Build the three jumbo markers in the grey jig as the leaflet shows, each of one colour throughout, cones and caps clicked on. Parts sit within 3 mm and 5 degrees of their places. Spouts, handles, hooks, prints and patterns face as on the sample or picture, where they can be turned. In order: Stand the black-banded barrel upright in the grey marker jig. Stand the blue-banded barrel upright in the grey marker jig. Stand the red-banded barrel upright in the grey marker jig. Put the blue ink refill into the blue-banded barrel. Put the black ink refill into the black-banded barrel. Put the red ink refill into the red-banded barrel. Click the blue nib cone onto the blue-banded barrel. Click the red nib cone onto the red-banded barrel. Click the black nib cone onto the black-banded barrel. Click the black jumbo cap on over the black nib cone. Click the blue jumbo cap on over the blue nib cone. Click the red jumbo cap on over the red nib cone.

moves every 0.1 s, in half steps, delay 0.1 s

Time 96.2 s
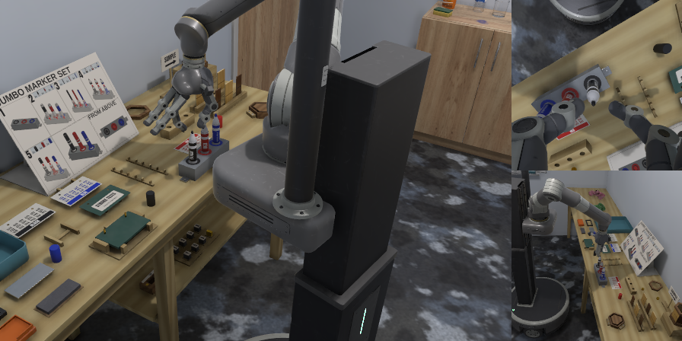C533 R467679590495600498413495451033t500471676i530625657m500527678r470622659e550556569

R508464414501510498500e511458462
R495480405499510497500e494464469
R473498407498508499500
R455514414498508499500
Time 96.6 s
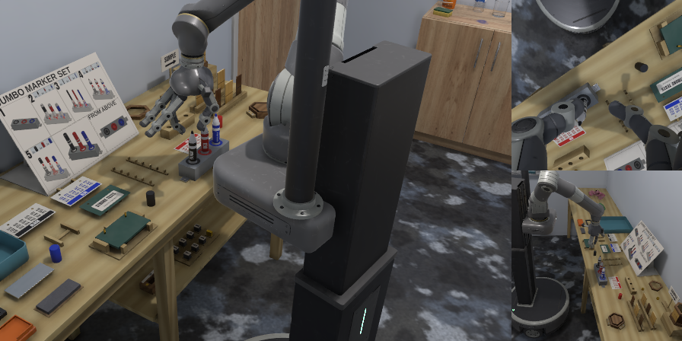C533 R467674573496600499410496456033t500471676i530625657m500527678r470623659e550549563

R438532427498508499500
R431546441498508499500e415526532
R429560459499506502500e414542538
R434570472499506502500e412550537
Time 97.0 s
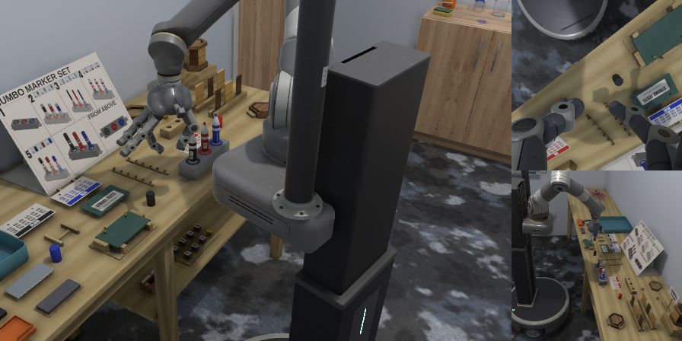C533 R451684557497600499407496463033t500471676i530625657m500527678r470623659e529552568

R445580482e416556535
R455588489502504501500e424562531
R470584494502504501500
R484572499501504503500
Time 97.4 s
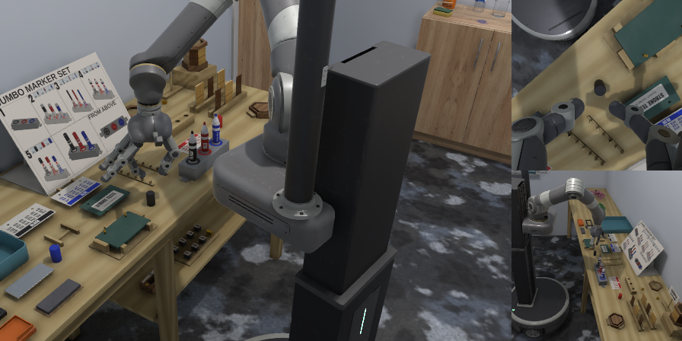C533 R441703554497600499406497466033t500471676i530625657m500527678r470623659e512565574

R493550500
R499528502
R499512502500500500500
R500504500
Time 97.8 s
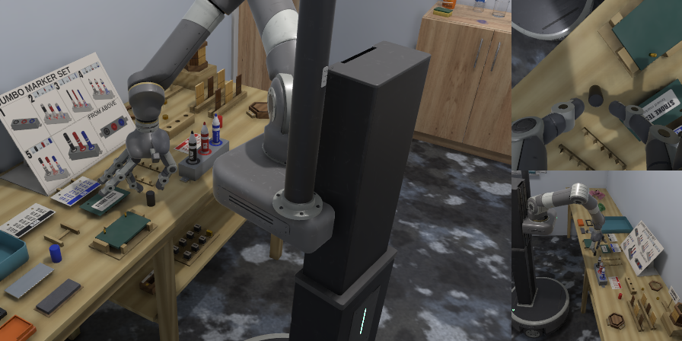C533 R440710554496600499406496467033t500471676i530625657m500527678r470623659e508570576

hold
hold
R501514503
R502530504t500504500m500496500r500502498
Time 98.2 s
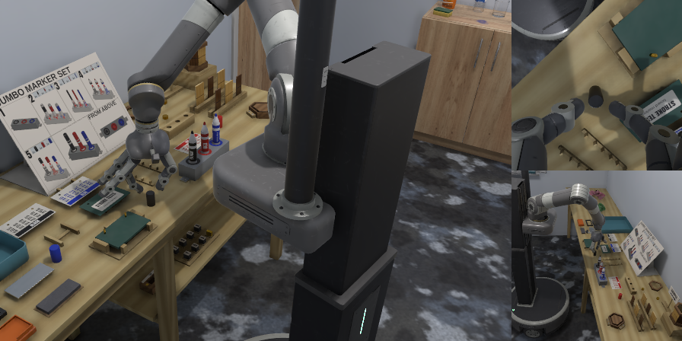C533 R440712554496600499406496467033t500471676i530625657m500527678r470623659e507571576

R502532501t500505500m500495500
R500524500502500501500t500505500m500495500
Rt500505500m500495500
Rt500505500m500495500
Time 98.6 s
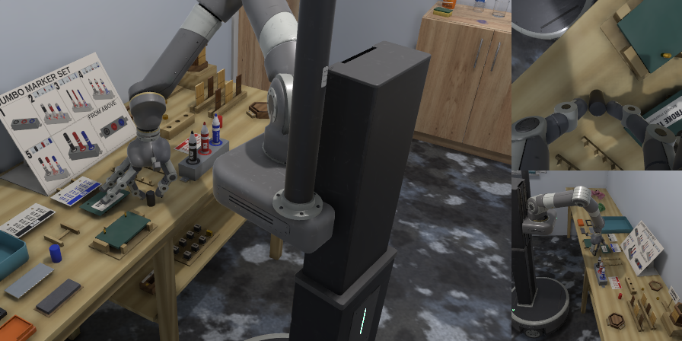C533 R440717554496600499406496467022t500476676i530625657m500522678r470622660e505574577

R500500500t500505500m500495500
Rt500502499m500497498
R500498500t500503498i500496503m500493497r500499500e507504504
R500492500i500493506r500496503
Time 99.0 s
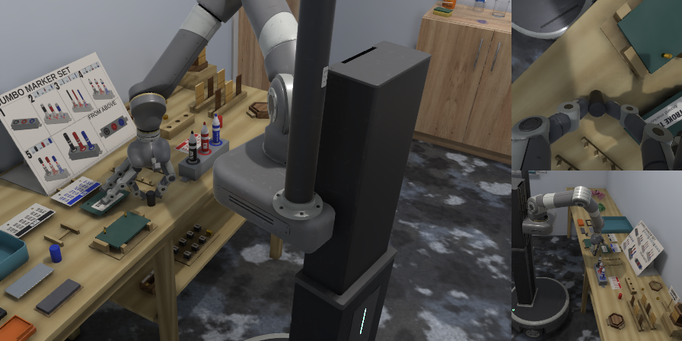C533 R440717554496600499406496467020t500477676i530624657m500521678r470622660e505574577

R502480501t500505499i500492506m500492498r500495504
R502460501500502500500t500505499i500492506r500497502
R502440501i500492506m500493498r500499501
R504422505500502500500i500492505
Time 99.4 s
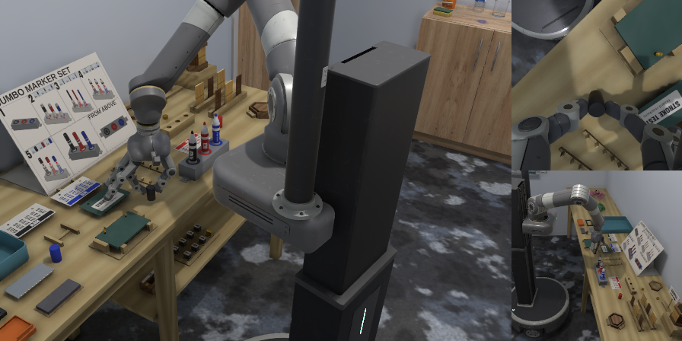C533 R441708555496600499405496468019t500478676i530614666m500520678r470611668e509568576

R506412509498504499500i500492505r500502499e549446480
R510406517498506499500e557448480
R515406525i500495503e560450475
R520412535500504500500e564454473
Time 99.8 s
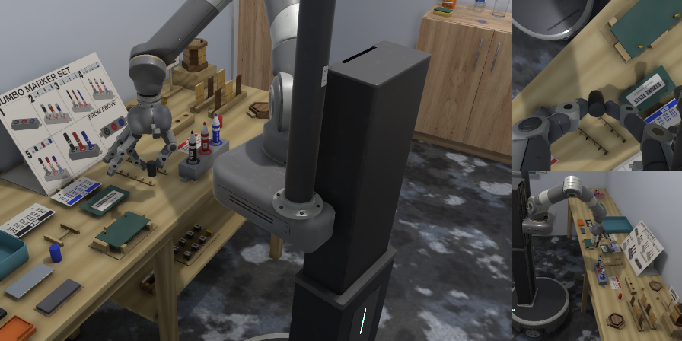C533 R442691557496600499405496471019t500478676i530606670m500520678r470612667e518559572

R527420545500506500500e566460474
R536430558498508499500e563468478
R542442567498508499500e561478481
R546458575498508499500e557488488
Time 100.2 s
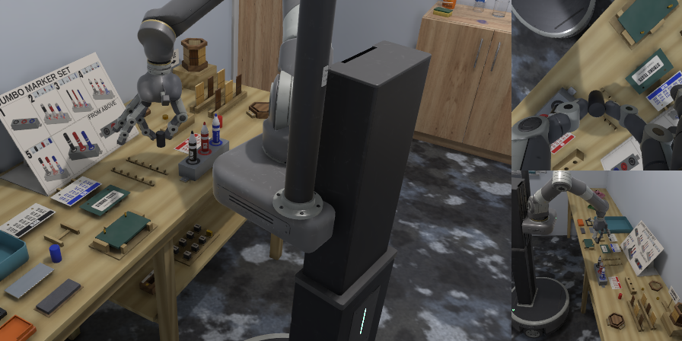C533 R449674568496600499403496475019t500478676i530604672m500520678r470613667e532550566

R549474581498508499500i500499501r500499501e551498493
R549492584500510500500e543506500
R550508580501510498500e534514506
R542522570501510498500
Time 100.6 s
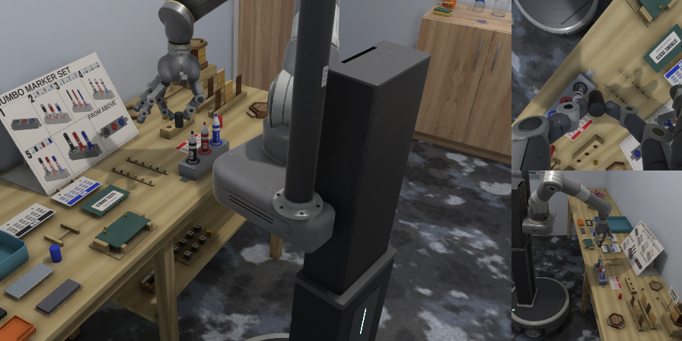C533 R460669585495600499402495481019t500478676i530603673m500520678r470612668e544549564

R533532554501510498500
R519530532500506500500
R507522514502504501500
R504512505
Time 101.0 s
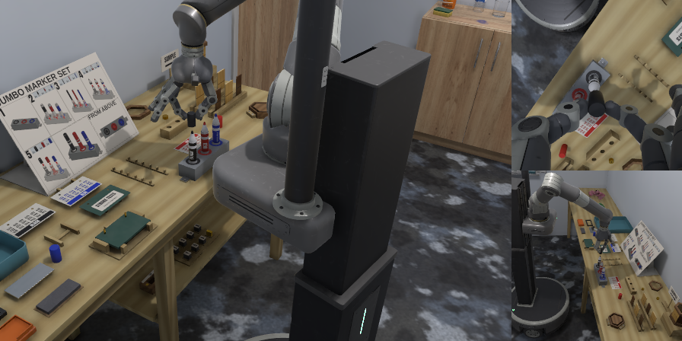C533 R466676595495600499401495487019t500478676i530603673m500520678r470611668e547554568

hold
hold
R498506499
R497516498
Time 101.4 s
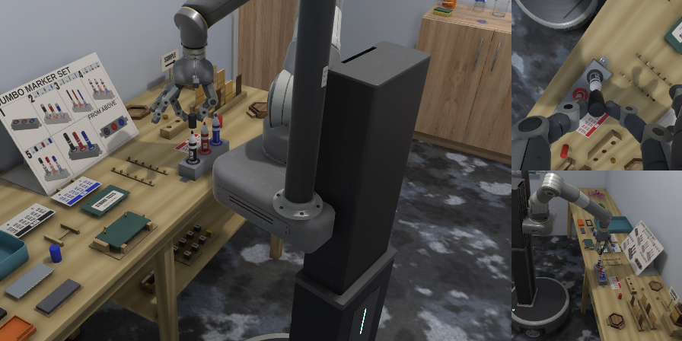C533 R466677595495600500401495488019t500478676i530603673m500520678r470611668e547554568

R497522498501500498500
R500526500
R500530500
R501532498e498520518
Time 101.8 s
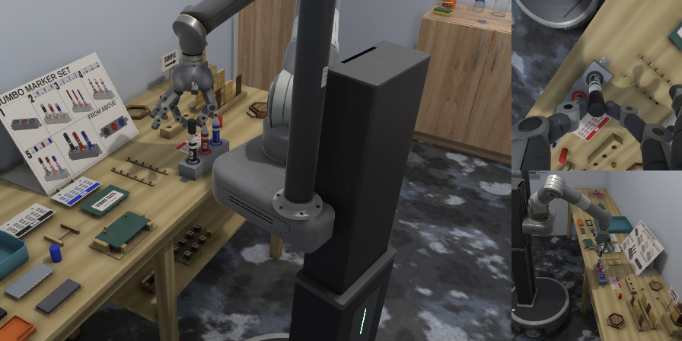C533 R466683595496600500401496488019t500478676i530603673m500520678r470611668e545556570

R500528500e500518514
R500520500
R500510500
hold
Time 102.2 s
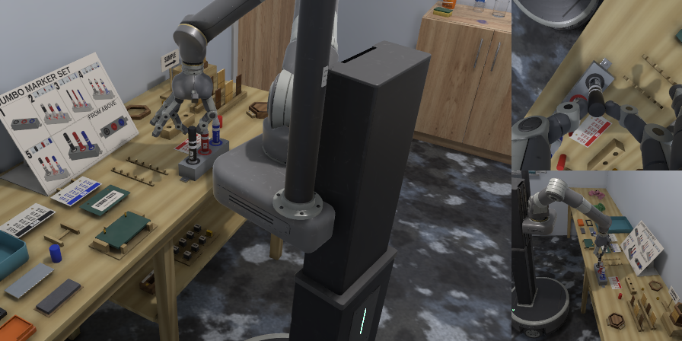C533 R466687595496600500401496488019t500478676i530603673m500520678r470611668e544559572

hold
R500498500t500504499m500495499r500501499
R500496500t500501500m500498500
Rt500499500m500501500r500501500
R500498500t500498500m500502500r500502499
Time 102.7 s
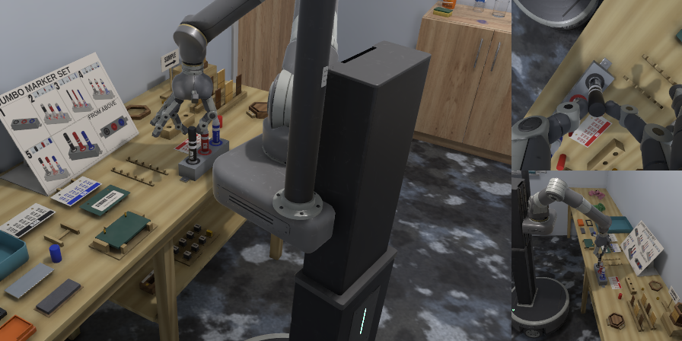C533 R466687595496600500401496488020t500477676i530603673m500521679r470609670e544559572

R500498500t500496500m500503500
R500494500t500496500m500504500
R500488500i500504498r500503498
R500482500i500513492r500508494
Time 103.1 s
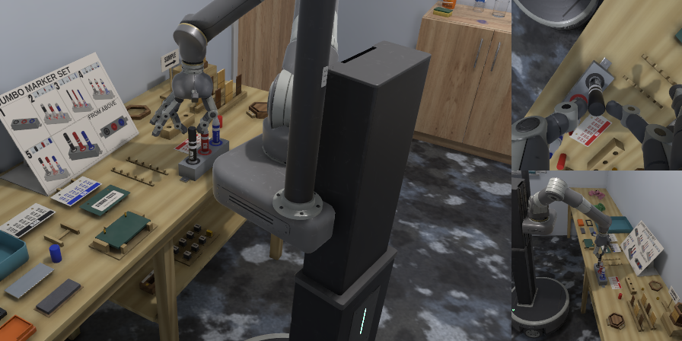C533 R466686595496600500401496488026t500474676i530603673m500524679r470611668e545558572

R500480500i500514490r500509493
R501482498t500505500i500517487m500494500r500511491
R500486500t500506500
R500490500t500506500m500493500
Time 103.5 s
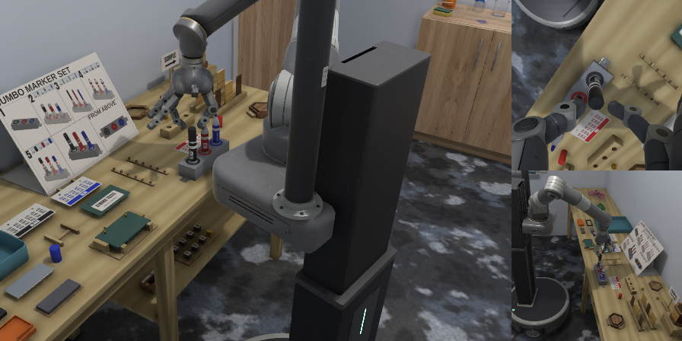C533 R466682595496600500401496488025t500475676i530618663m500523679r470621660e545556570

R500492500t500506499m500493499
Rt500506500m500493500
R500498500t500505500m500494500
Rt500505500m500494500
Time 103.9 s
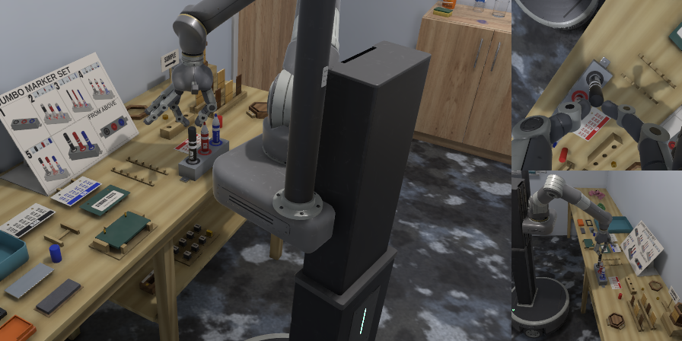C533 R466681595496600500401496488010t500481676i530623658m500515679r470623658e546555569

Rt500505500m500494500
R500504500t500505500m500494500
R500506500t500505500
R499506502t500505500m500498499
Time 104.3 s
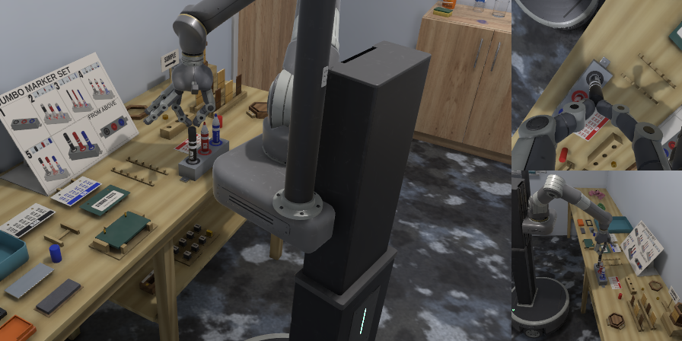C533 R466681595496600500401496488000t500487676i530623658m500508679r470623658e545556570

R500508500t500507497i500500499m500489495r500500499
R500512500t500509496i500494505m500485493r500494505
R500518500t500503499i500490508m500493498r500490508
R501526498t500511495i500495504m500482492r500495504
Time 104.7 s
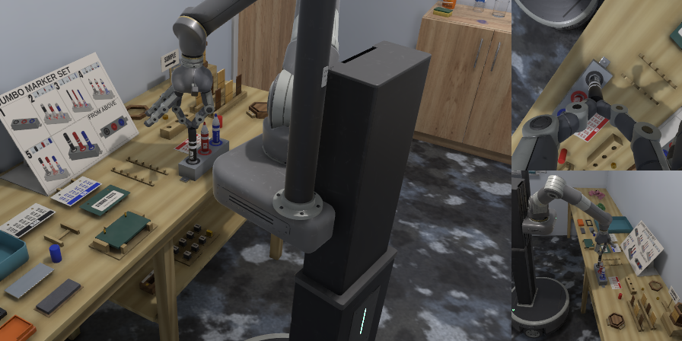C533 R465682595496600501401496487000t500489676i530617663m500507677r470618663e545556570

R503532499t500520490m500469483
R503536499t500525486i500499500m500463477r500499500
Ri500498501r500498501
Ri500498501m500464478r500498501
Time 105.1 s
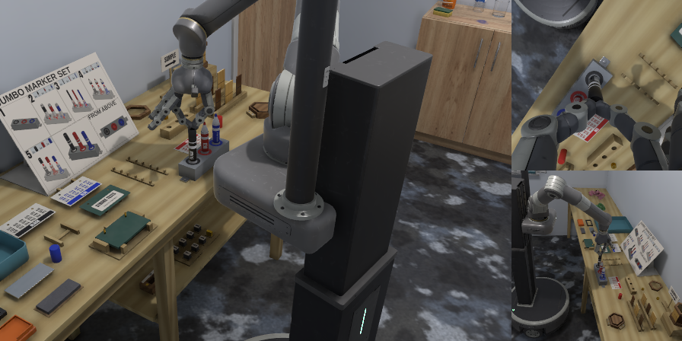C533 R466683595496600501401496488000t500489675i530609669m500505676r470609669e544556571

R500536500i500501499m500464479r500501499
Ri500503498r500503498
R501534498t500524488i500506496m500465480r500506496
R503524499t500515492i500506496m500477487r500506496e505516511
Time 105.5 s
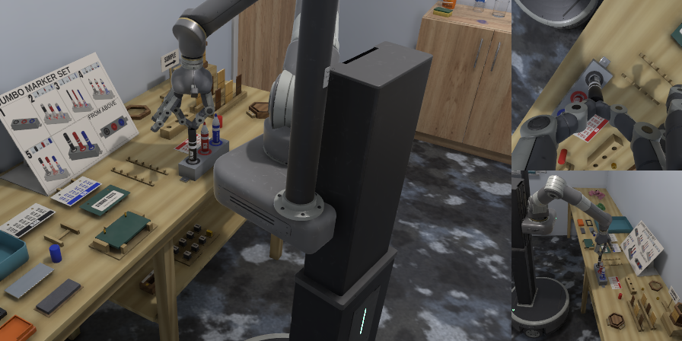C533 R466683595496600501401496488000t500488675i530604673m500505676r470604673e544556571

R501514498t500497498i500512492m500502498r500511492
R499494494500496500500t500484501i500518486m500520502r500518487
R493474488502490501500t500483502i500516488m500522503
R479466471503482502500
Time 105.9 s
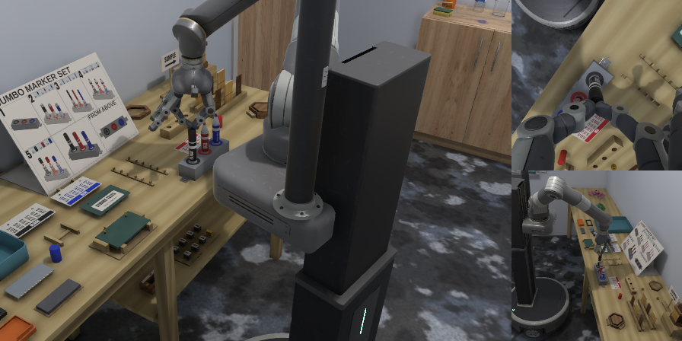C533 R465682595496600501401496485010t500481675i530616665m500515676r470615665e545555569

R466474450504476501500m500508501r500507493
R452488431504476501500i500503497e468486493
R442498422504478501500i500502498r500504496e461492498
R441502416503480502500e450494500
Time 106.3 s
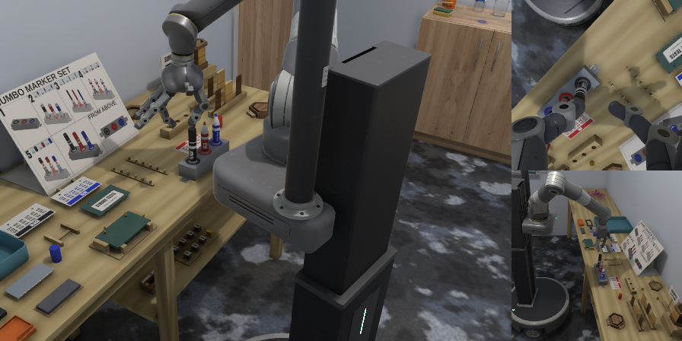C533 R457677583495600503405496469032t500471676i530623658m500527678r470620661e539552567

R440506414502480501500e445496499
R439508415502482501500e440500500
R439512415502484501500e435504500
R441512416503484502500e433506498
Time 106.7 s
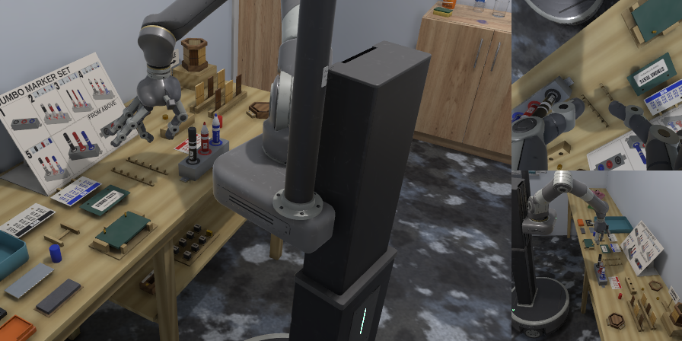C533 R445678567494600504410497457032t500471676i530624657m500527678r470621660e529551567

R441514416502486504500r500505496
R441514416501486503500
R441516416502484501500
R441518416502484501500r500501499e421520488
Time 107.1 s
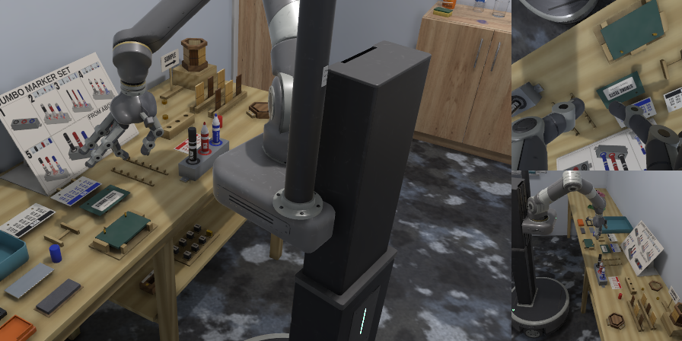C533 R430682546492600506416497446032t500471676i530624657m500527678r470625657e508553565

R439520415501486503500e423526489
R441520416501486503500e422526483
R442522418502484504500e419526477
R441526419502484504500e420530472
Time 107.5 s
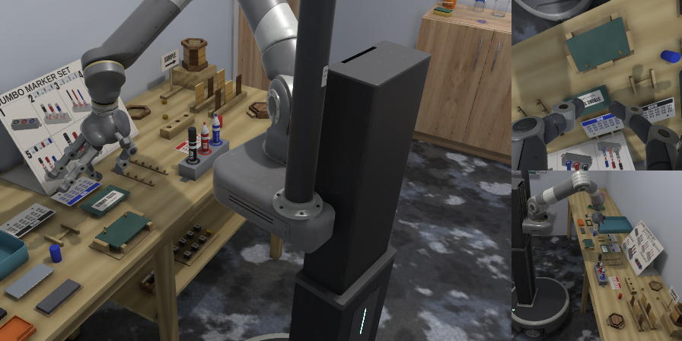C533 R417686527491599506423497437032t500471676i530624657m500527678r470625656e490559561

R441530419502484504500e422532469
R444534421502484504500e424536466
R444536421502482504500e426540462
R448546426502480504500
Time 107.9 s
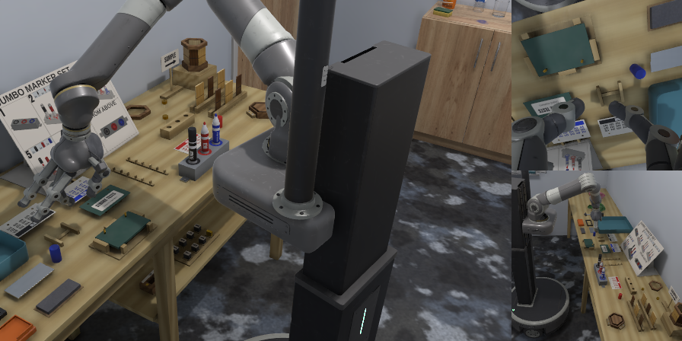C533 R404693510488599507431497427032t500471676i530624657m500527678r470625656e473567553

R451552433502478504500
R463558448501478506500
R474558463501480506500
R486544481499484504500
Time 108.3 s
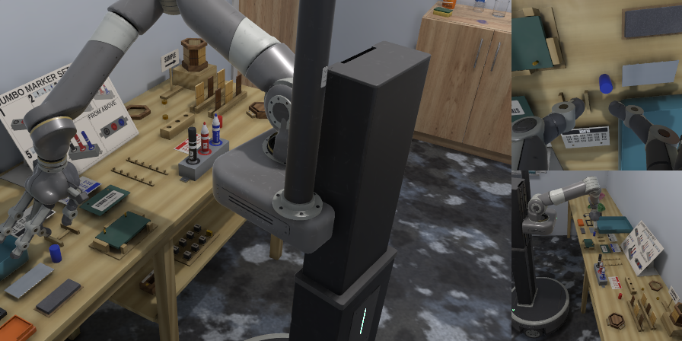C533 R395704497486599507442497418032t500471676i530624657m500527678r470625656e462575547

R496526492501490503500e489524502
R501510498e497512505
R500502500e501502503
Re502498501
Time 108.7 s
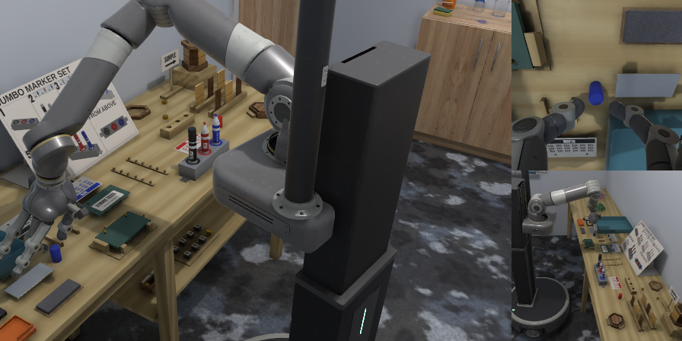C533 R393710495483598506449497414032t500471676i530624657m500527678r470625656e458580545

R500500500
R502502501
R502514501
R502528504t500505500m500496500
R501530503t500506500m500495500
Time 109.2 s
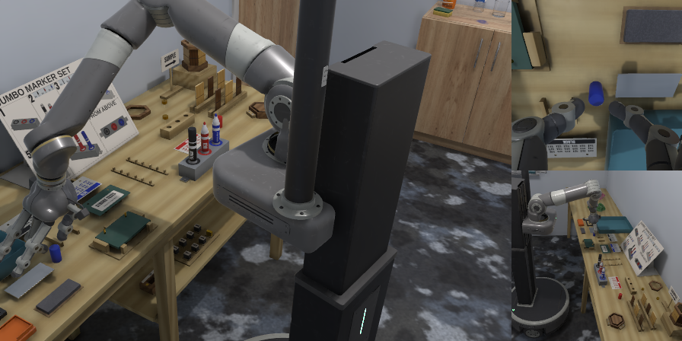C533 R393713495483598506449496414032t500471676i530624657m500527678r470625656e458582545

R502524501m500495500
R501512498t500506500m500495500
Rt500506500m500495500
Rt500501500m500499500
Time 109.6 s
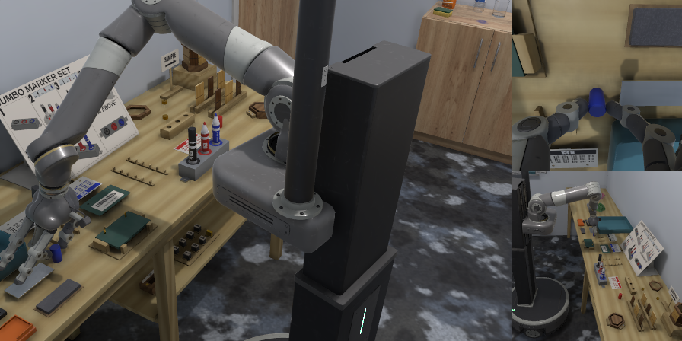C533 R393717495483598506449496414021t500477676i530624657m500522678r470625656e456584545

Rt500503499i500498502m500494498r500497502
Rt500504498i500493506m500492497r500493506
R502492501t500506498m500491497r500493506
R501478503i500492506r500492506
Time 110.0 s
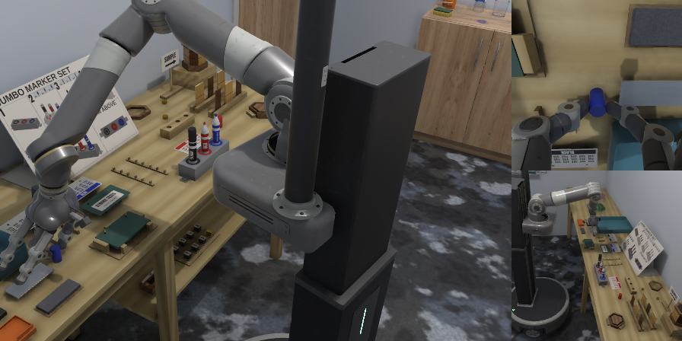C533 R393716495483598506449496414019t500478676i530619662m500521678r470620661e457584545

R502456504500502500500i500492506r500492506
R504436508500504500500i500492506r500492506
R510422517500508500500i500492505r500492505e539450517
R521414529498510499500r500493504
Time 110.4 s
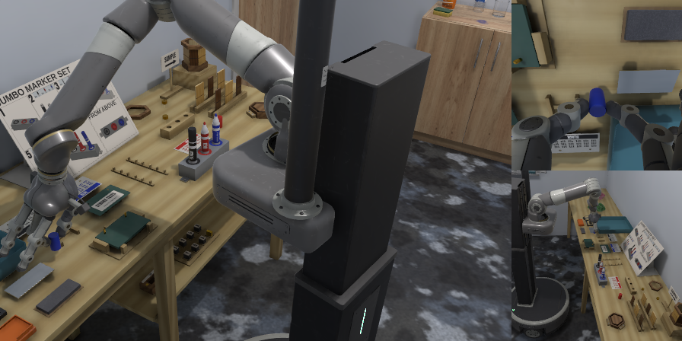C533 R394706496483598506447496415019t500478676i530611668m500521678r470611667e460577546

R530416542498510499500
R536422553500510500500i500495502r500496503
R544434564501510498500e574446530
R548442571501510498500
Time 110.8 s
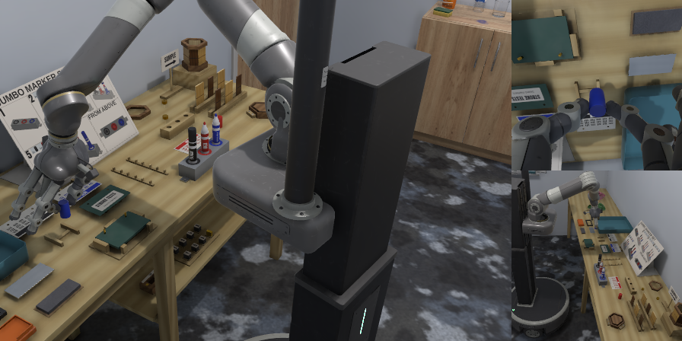C533 R402686508483598507440496420019t500478676i530603672m500521678r470605672e478561553

R551452578500510500500
R553460579498510499500r500501499
R554466580499510497500e582470524
R555470583501510498500e582474522
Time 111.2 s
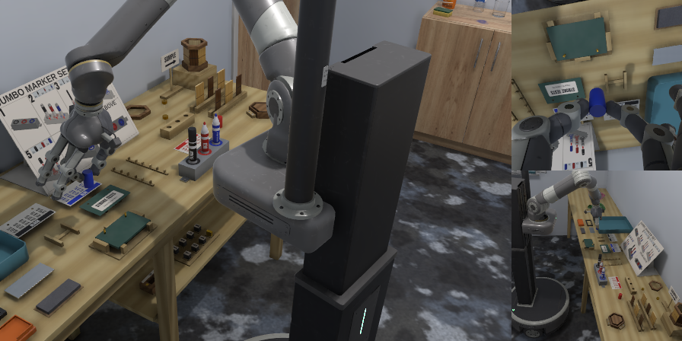C533 R414677525484598508434495425019t500478676i530602672m500521678r470604672e496552558

R557476584501508498500r500499500e583476517
R558478585501508498500e581478512
R558482585501508498500e581482509
R557484584500508500500
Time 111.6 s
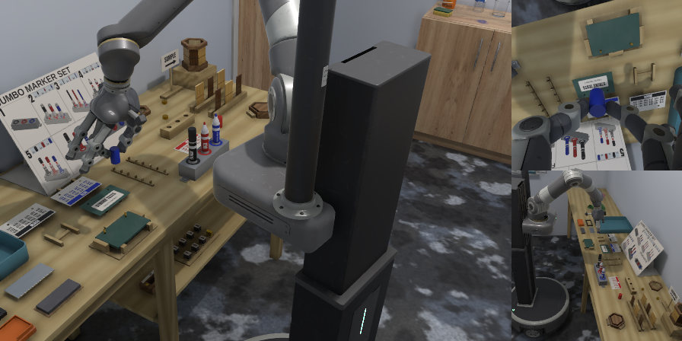C533 R427672544484598509430496429019t500478676i530602672m500521678r470603672e515547561

R558488585500508500500
R558490585501508498500
R558492585501508498500e567500504
R557494587501508498500
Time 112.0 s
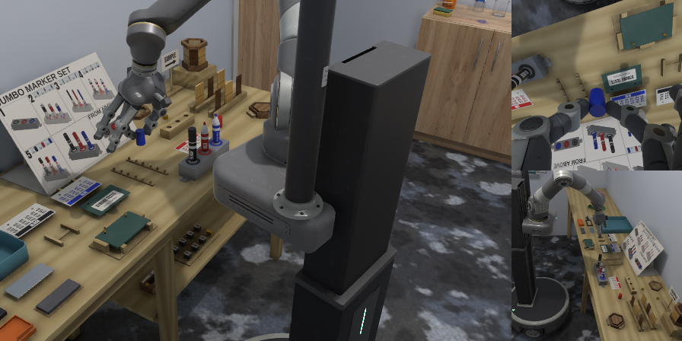C533 R440669562485598510426496433019t500478676i530602672m500521678r470603672e531546562

R559496588500508500500
R558496585500508500500
R559498584501508498500e554508503
R558500585501510498500
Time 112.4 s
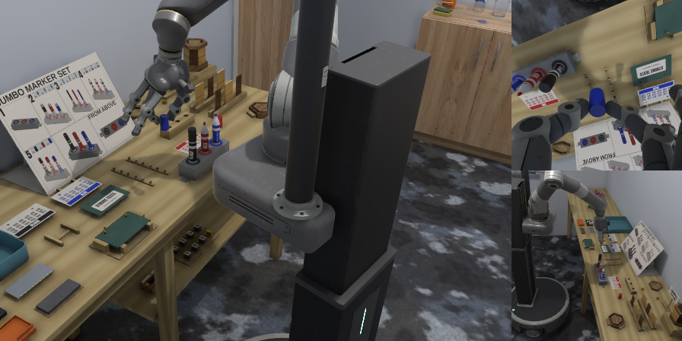C533 R453669581486598511422496437019t500478676i530602672m500521678r470603672e545547562

R557502587500510500500
R558504585500508500500
R558506585501510498500e539518507
R558508585501510498500
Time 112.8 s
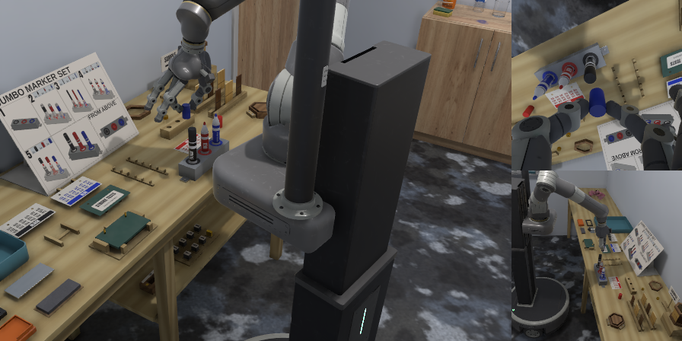C533 R464669598486598511419495442019t500478676i530602672m500521678r470603672e552549563

R557512584501512498500
R555514583503514499500
R550520572502514501500e520524513
R542524560500514500500e516526516
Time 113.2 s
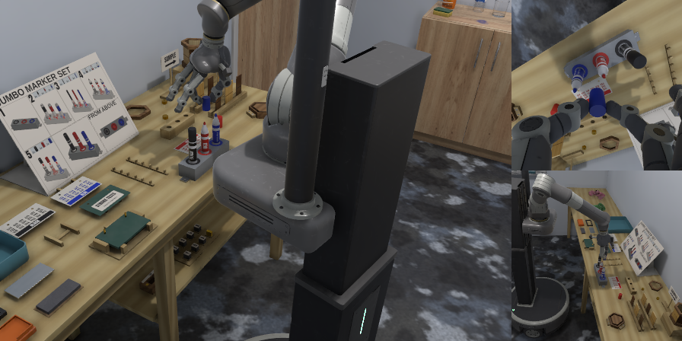C533 R478673618488598513413495451019t500478676i530602672m500521678r470603672e560555566

R526522540501512498500e505518513
R511516519503508499500
R502508504
hold
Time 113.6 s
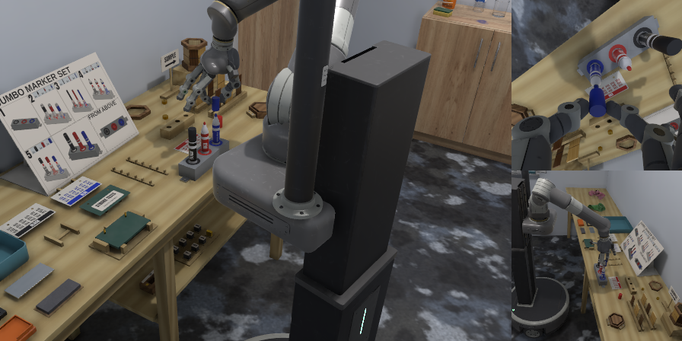C533 R482677624489598514410496457019t500478676i530602672m500521678r470603672e561558568

R500500500
hold
hold
R501508498
R499516497
